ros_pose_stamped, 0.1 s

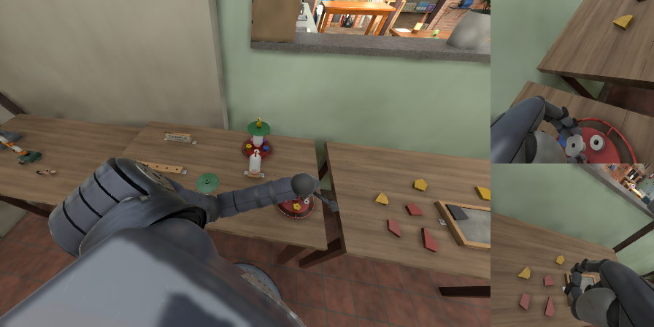R 544 -278 1240, 0 0 -100, 100 0 0, 0, tips 33 78 94, 29 110 122, 5 40 64, -10 38 58, -22 37 54. L 514 67 884, 0 1 -100, -100 5 0, 22, tips 15 -28 124, 24 -63 126, 6 -66 125, -10 -43 56, -22 -42 51. Base. Head 41 52. Camera 107 49 1505, 46 41 -79, 66 -75 0
right_pose: {position: {x: 0.5438, y: -0.2785, z: 1.2401}, orientation: {x: -0.707, y: -0.707, z: 0.001, w: 0.000}}
right_gripper: {position: 0.0000}
right_thumb: {thumb_x: 0.0329, thumb_y: 0.0780, thumb_z: 0.0940}
right_index: {index_x: 0.0287, index_y: 0.1098, index_z: 0.1217}
right_middle: {middle_x: 0.0052, middle_y: 0.0399, middle_z: 0.0639}
right_ring: {ring_x: -0.0100, ring_y: 0.0379, ring_z: 0.0584}
right_little: {little_x: -0.0222, little_y: 0.0373, little_z: 0.0544}
left_pose: {position: {x: 0.5139, y: 0.0671, z: 0.8840}, orientation: {x: -0.688, y: 0.726, z: 0.003, w: 0.003}}
left_gripper: {position: 0.0217}
left_thumb: {thumb_x: 0.0149, thumb_y: -0.0278, thumb_z: 0.1242}
left_index: {index_x: 0.0240, index_y: -0.0634, index_z: 0.1255}
left_middle: {middle_x: 0.0061, middle_y: -0.0657, middle_z: 0.1249}
left_ring: {ring_x: -0.0100, ring_y: -0.0431, ring_z: 0.0558}
left_little: {little_x: -0.0216, little_y: -0.0416, little_z: 0.0509}
base: {forward: 0.0000, left: 0.0000, turn_left: 0.000}
head: {pan: 0.719, tilt: 0.906}

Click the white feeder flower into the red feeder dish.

right_pose: {position: {x: 0.5433, y: -0.2780, z: 1.2406}, orientation: {x: -0.707, y: -0.707, z: 0.000, w: 0.000}}
right_thumb: {thumb_x: 0.0331, thumb_y: 0.0781, thumb_z: 0.0943}
right_index: {index_x: 0.0287, index_y: 0.1102, index_z: 0.1213}
right_middle: {middle_x: 0.0052, middle_y: 0.0399, middle_z: 0.0638}
right_ring: {ring_x: -0.0100, ring_y: 0.0379, ring_z: 0.0583}
right_little: {little_x: -0.0216, little_y: 0.0373, little_z: 0.0549}
left_pose: {position: {x: 0.5203, y: 0.0536, z: 0.8799}, orientation: {x: -0.683, y: 0.731, z: -0.001, w: 0.000}}
left_gripper: {position: 0.0068}
left_thumb: {thumb_x: 0.0169, thumb_y: -0.0494, thumb_z: 0.1173}
left_index: {index_x: 0.0221, index_y: -0.0524, index_z: 0.1224}
left_middle: {middle_x: 0.0057, middle_y: -0.0566, middle_z: 0.1218}
left_ring: {ring_x: -0.0100, ring_y: -0.0435, ring_z: 0.0552}
left_little: {little_x: -0.0211, little_y: -0.0416, little_z: 0.0508}
head: {pan: 0.717, tilt: 0.906}
